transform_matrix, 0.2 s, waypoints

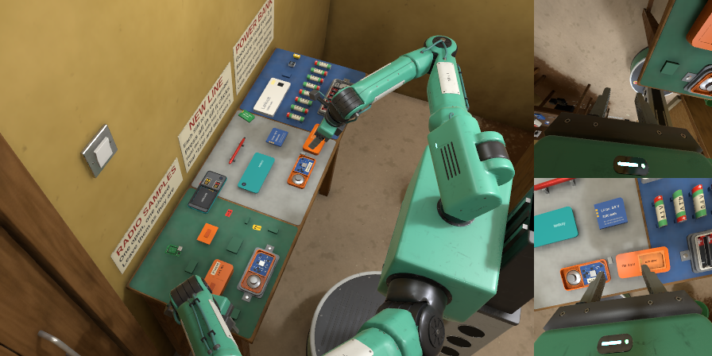R 453 -330 74, 36 -3 -93, -6 -100 1, 67. L 439 366 81, -38 4 -92, 0 -100 -4, 46. Base. Camera 232 625 1240, 22 -52 -82, -92 -39 0
right matrix: 0.931 -0.060 0.359 0.453 -0.054 -0.998 -0.028 -0.330 0.360 0.006 -0.933 0.074; gripper: 0.067
left matrix: 0.925 0.001 -0.379 0.439 0.018 -0.999 0.040 0.366 -0.378 -0.043 -0.925 0.081; gripper: 0.046
base: 0.000 0.000 0.000

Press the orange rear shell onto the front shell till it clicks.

right matrix: 0.925 -0.058 0.376 0.453 -0.055 -0.998 -0.017 -0.342 0.376 -0.005 -0.927 0.061
left matrix: 0.925 0.001 -0.379 0.439 0.017 -0.999 0.040 0.367 -0.379 -0.043 -0.925 0.081
